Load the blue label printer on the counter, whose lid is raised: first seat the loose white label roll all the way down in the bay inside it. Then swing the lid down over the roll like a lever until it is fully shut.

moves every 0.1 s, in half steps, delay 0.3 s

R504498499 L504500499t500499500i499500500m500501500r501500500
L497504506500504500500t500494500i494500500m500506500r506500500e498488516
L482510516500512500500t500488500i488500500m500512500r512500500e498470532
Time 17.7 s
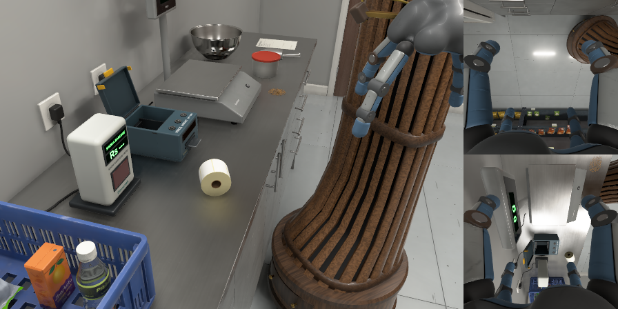C533 R460554590500600500549500413195t500390679i609500679m500609679r391500679e505496684 L576570389500600500451500587195t500610679i610500679m500390679r390500679e528517478

L468518530500522500500t500489500i488500500m500512500r512500500e494480552
L453526541500530500500t500492500i489500500m500511500r511500500e492500565
L445530549500534500500t500495500i489500500m500511500r511500500
L443532551500534500500t500495500i489500500m500511500r511500500
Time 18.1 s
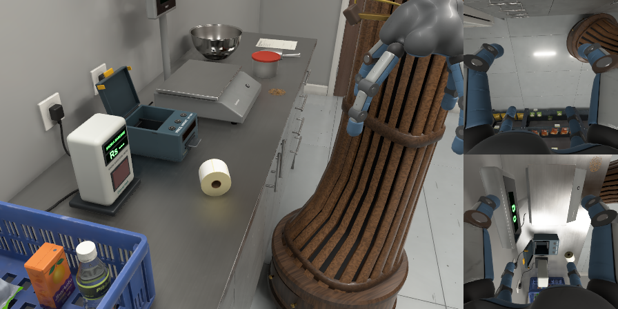C533 R460553590500600500549500413195t500390679i609500679m500609679r391500679e505496684 L572572392500600500460500591177t500598679i598500679m500402679r402500679e528513485

L442534549500536500500t500494500i489500500m500511500r511500500
L443532548501536501500t500492500i489500500m500511500r511500500e501516571
L445532549501536501500t500492500i489500500m500511500r511500500e503512571
L443532551501536501500t500491500i488500500m500512500r512500500e506518565
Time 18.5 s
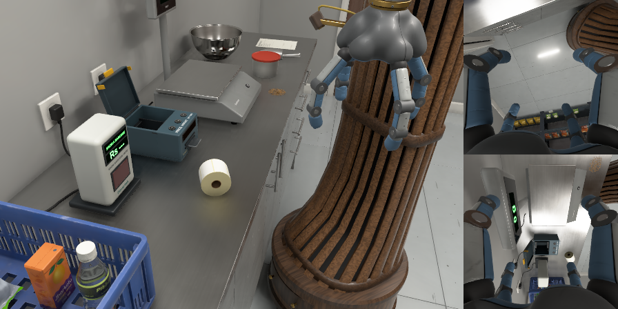C533 R459554590500600500549500413195t500390679i609500679m500609679r391500679e505496684 L558579403501600500485500599156t500591679i585500679m500415679r415500679e527518502

L443532551501536501500t500491500i488500500m500512500r512500500e506520568
L442532549500536500500t500491500i488500500m500512500r512500500e509522563
L442530549500536500500t500491500i495500500m500505500r505500500e511516561
L443534551501536501500t500491500i496500500m500504500r504500500
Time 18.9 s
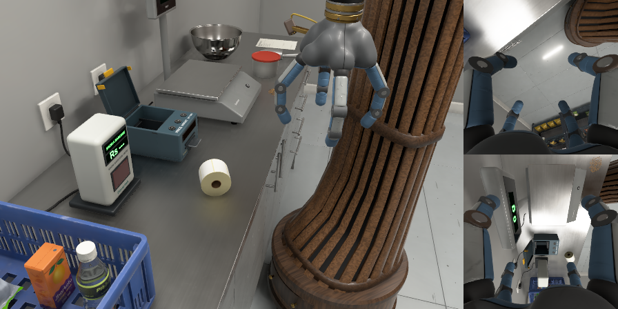C533 R460554590500600500549500413195t500390679i609500679m500609679r391500679e505496683 L545587415501600500513500599130t500579679i570500679m500430679r430500679e528521517

L442530549500536503500t500489500
L442532549500536503500t500498499i493500499m500507499r507500499
L443532551501536501500t500491498i482500496m500518496r518500496e515516549
L443532551501536501500t500498500i498500500m500502500r502500500e516516543
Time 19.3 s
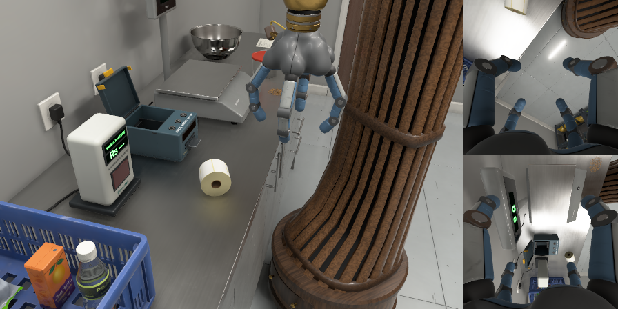C533 R460554590500600500549500413195t500390679i609500679m500609679r391500679e505496683 L531594426501600500540500592111t500567679i564500679m500436679r436500679e531525530

L442532549501536501500t500498501i506500501m500494501r494500501e516516543
L442532549500536500500e516520537
L442530549500536500500e516522534
L442530549501534501500e515532527
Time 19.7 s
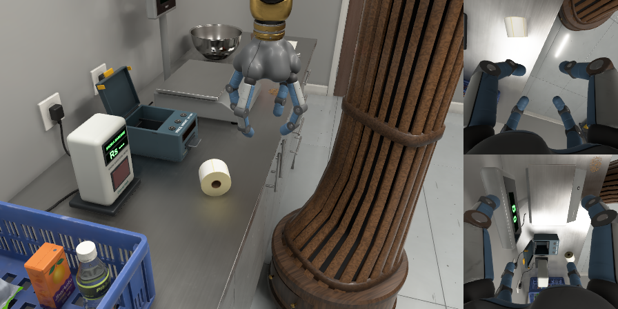C533 R460554590500600500549500413195t500390679i609500679m500609679r391500679e505496683 L518602437500600500564500577100t500563679i557500678m500442678r443500678e534529540

L445536549501534501500e516542526
L446538548500536503500e515534522
L449544545500536503500e512528516
L453554541501536501500e511530512
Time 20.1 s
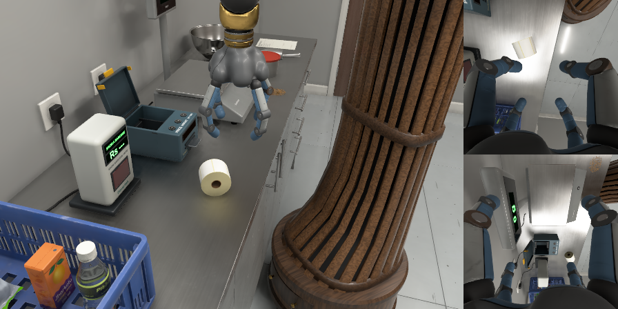C533 R460554590500600500549500413195t500390679i609500679m500609679r391500679e505496683 L504609448501600500582499557105t500563679i562500679m500438679r438500679e538536547

L464560531501536501500e510532507
L477564519500532503500
L490558510500526503500
L497540503501518501500
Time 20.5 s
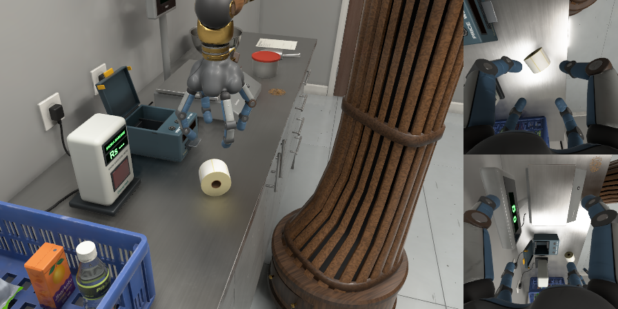C533 R460554590500600500549500413195t500390679i609500679m500609679r391500679e505496683 L493621458501600500595499531105t500563679i562500679m500438679r438500679e540543550

L503520500501508501500
hold
hold
L503498500
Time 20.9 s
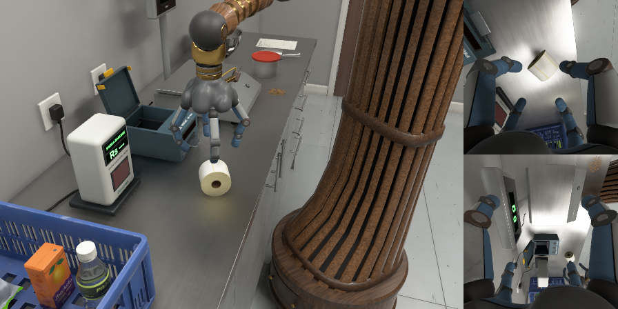C533 R460554590500600500549500413195t500390679i609500679m500609679r391500679e505496683 L491630459500600500598500518105t500563679i562500679m500438679r438500679e542549549

hold
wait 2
L506498497
hold
hold
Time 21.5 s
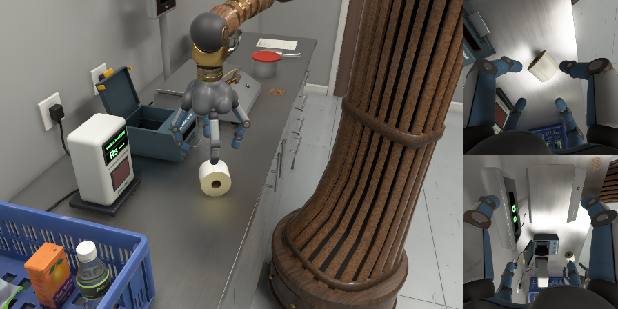C533 R460554590500600500549500413195t500390679i609500679m500609679r391500679e505496683 L491631459500600500598500518105t500563679i562500679m500438679r438500679e542549549

L506500500t500499500
L508514500t500494500i495500500m500505500r505500500
L513532502500502500500e506514503
L513542502t500494499i495500500m500505500r505500500
L510544502t500495500i495500500m500505500r505500500
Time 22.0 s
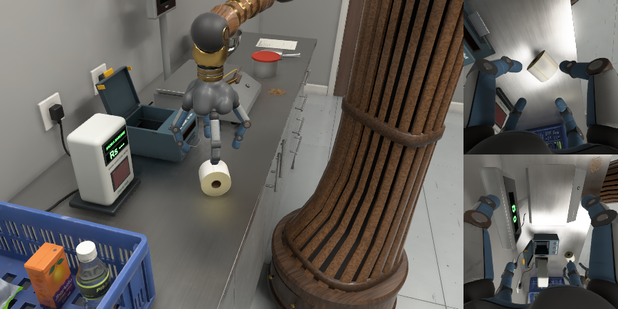C533 R460554590500600500549500413195t500390679i609500679m500609679r391500679e505496683 L492631459500600500598500518104t500562679i562500679m500438679r438500679e542550550

L510544502t500499500i499500500m500501500r501500500
L506538500t500494499i492500499m500508499r508500499
L503532500t500499500i498500500m500502500r502500500
L503526500t500495499i494500499m500506499r506500499
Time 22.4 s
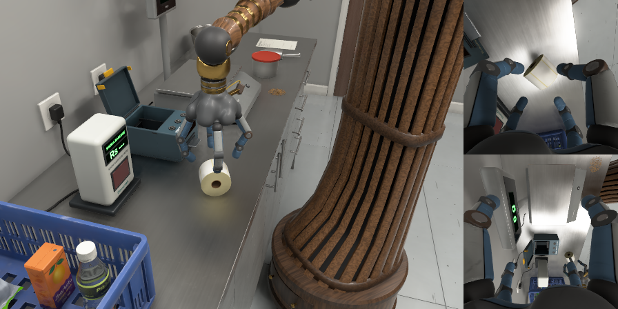C533 R460554590500600500549500413195t500390679i609500679m500609679r391500679e505496683 L494641459500600500599500517090t500554679i555500679m500445679r445500679e544555550

L503512500t500501501i501500501m500499501r499500501
hold
L504498499
Lt500494500i494500500m500506500r506500500e497494500
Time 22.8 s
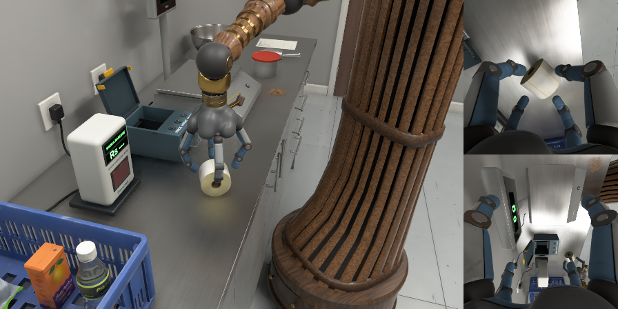C533 R460554590500600500549500413195t500390679i609500679m500609679r391500679e505496683 L494647460500600500599500517082t500550678i551500678m500449678r449500678e544558549

Lt500488500i488500500m500512500r512500500
Lt500487500i487500500m500513500r513500500
Lt500487500i487500500m500513500r513500500
Lt500496498i495500498m500505498r505500498
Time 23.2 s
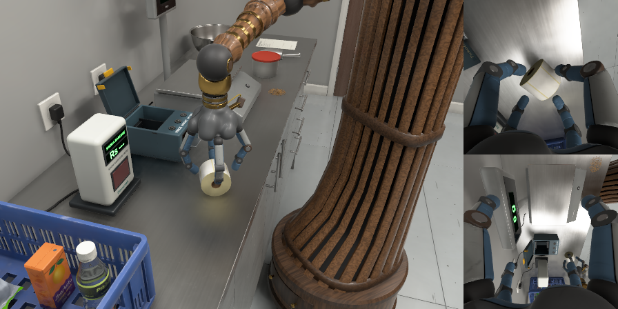C533 R460554590500600500549500413195t500390679i609500679m500609679r391500679e505496683 L494647460500600500599500517078t500548679i549500679m500451679r451500679e544558549

Lt500491496i486500494m500514494r513500494
Lt500485492i476500488m500523488r523500488
Lt500481491i469500485m500529486r530500485
Li470499485m500528486r530500485
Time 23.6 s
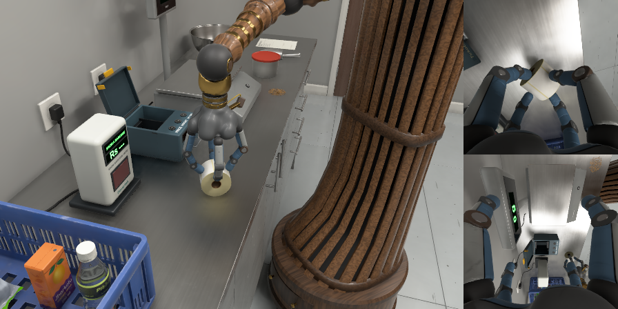C533 R460554590500600500549500413195t500390679i609500679m500609679r391500679e505496683 L494647460500600500599500517054t500536678i539500679m500462679r462500679e544558549

hold
Li470500484
Lm500526487r530501484
Li469501484
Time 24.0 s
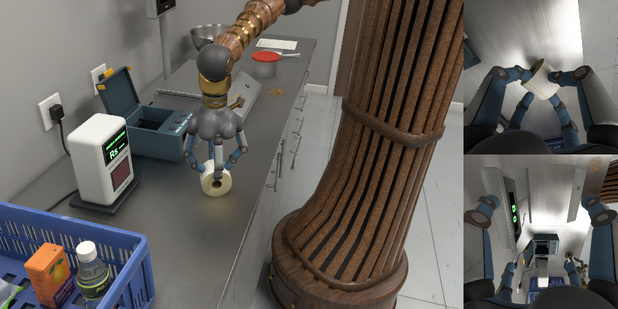C533 R460554590500600500549500413195t500390679i609500679m500609679r391500679e505496683 L494647460500600500599500517047t500532676i537500678m500466677r464500678e544558549

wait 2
L503488500
L503474500
L501448499500504500500e494474505
L501426501500508500500e493462510
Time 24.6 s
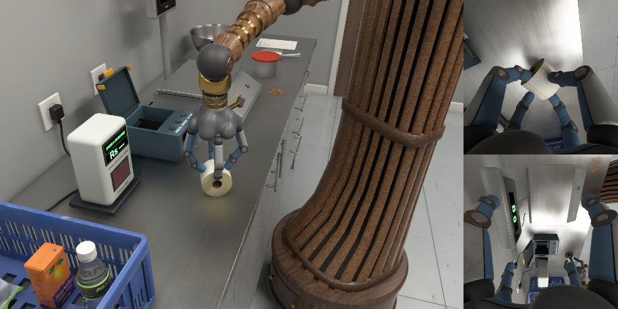C533 R460554590500600500549500413195t500390679i609500679m500609679r391500679e505496683 L494647460500600500599500517046t500532676i537500678m500466677r464500678e544558549

L498410516500512500500e495458515
L495404532500514500500e502456526
L488420558500514500500e513458540
L479442580500514500500e523470547
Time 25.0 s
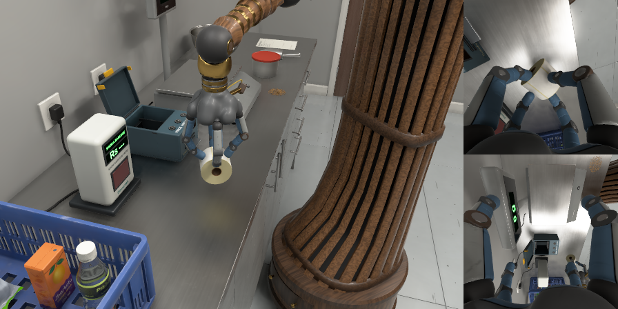C533 R460554590500600500549500413195t500390679i609500679m500609679r391500679e505496683 L493632461500600500599500511046t500532676i537500678m500466677r464500678e543550552

L467464594500516500500e527482546
L459482596499516499500e524490538
L445492590500514500500e516488526
L434494581501514501500e504488510
